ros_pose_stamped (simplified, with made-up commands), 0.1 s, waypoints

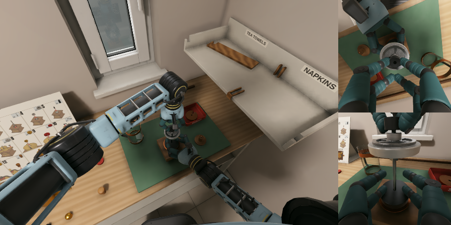R 452 -81 100, 85 49 -22, 50 -87 0, 31, tips 19 -23 131, 19 24 131, -19 24 131, -19 -24 131. L 474 -80 200, 1 1 -100, 7 100 1, 15, tips 19 16 131, 19 -15 131, -19 -6 128, -19 6 128. Base. Camera 124 -13 760, 59 -9 -80, -16 -99 0
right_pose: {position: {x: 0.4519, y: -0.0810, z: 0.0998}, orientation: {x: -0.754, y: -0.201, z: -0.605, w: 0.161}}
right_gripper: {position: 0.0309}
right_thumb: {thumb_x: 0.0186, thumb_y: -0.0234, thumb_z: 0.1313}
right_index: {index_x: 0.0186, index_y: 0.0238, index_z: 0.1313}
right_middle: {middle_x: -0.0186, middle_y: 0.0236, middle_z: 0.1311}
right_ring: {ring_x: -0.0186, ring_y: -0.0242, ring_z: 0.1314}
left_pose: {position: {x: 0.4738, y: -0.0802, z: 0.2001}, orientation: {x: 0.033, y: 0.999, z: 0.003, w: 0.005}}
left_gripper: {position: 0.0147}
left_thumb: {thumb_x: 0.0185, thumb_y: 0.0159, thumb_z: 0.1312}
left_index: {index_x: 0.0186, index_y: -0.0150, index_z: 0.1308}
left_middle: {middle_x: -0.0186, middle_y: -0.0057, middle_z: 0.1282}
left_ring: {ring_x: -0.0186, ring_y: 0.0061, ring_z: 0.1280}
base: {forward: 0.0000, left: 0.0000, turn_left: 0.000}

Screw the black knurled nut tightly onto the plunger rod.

right_pose: {position: {x: 0.4516, y: -0.0815, z: 0.0895}, orientation: {x: -0.758, y: -0.200, z: -0.599, w: 0.161}}
right_gripper: {position: 0.0310}
right_index: {index_x: 0.0186, index_y: 0.0242, index_z: 0.1312}
right_middle: {middle_x: -0.0186, middle_y: 0.0242, middle_z: 0.1314}
right_ring: {ring_x: -0.0186, ring_y: -0.0240, ring_z: 0.1314}
left_pose: {position: {x: 0.4753, y: -0.0801, z: 0.2003}, orientation: {x: 0.034, y: 0.999, z: 0.003, w: 0.004}}
left_gripper: {position: 0.0009}
left_thumb: {thumb_x: 0.0175, thumb_y: 0.0049, thumb_z: 0.1271}
left_index: {index_x: 0.0216, index_y: 0.0040, index_z: 0.1219}
left_middle: {middle_x: -0.0186, middle_y: 0.0026, middle_z: 0.1241}
left_ring: {ring_x: -0.0186, ring_y: -0.0020, ring_z: 0.1240}
base: {forward: 0.0003, left: 0.0005, turn_left: 0.000}
